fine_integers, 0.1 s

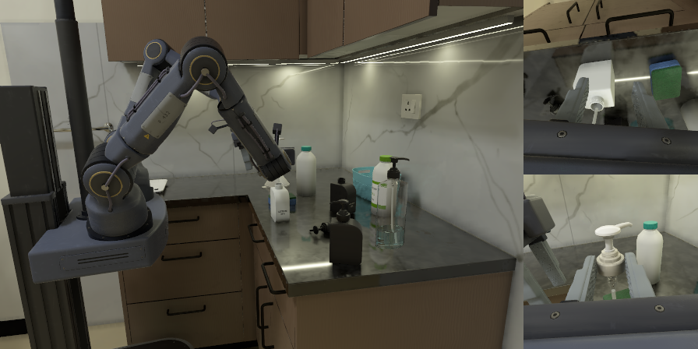R 533 -24 231, 34 94 0, 94 -34 1, 31. L 458 36 183, 21 -8 -97, 34 94 0, 48. Base. Camera 182 -1076 411, 27 94 -22, 96 -28 -3
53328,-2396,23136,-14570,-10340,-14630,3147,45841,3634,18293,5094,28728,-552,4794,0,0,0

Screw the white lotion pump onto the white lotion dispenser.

53439,-2440,21058,-14570,-10333,-14615,68,45848,3630,18284,5087,28732,-557,4794,14,7,-4
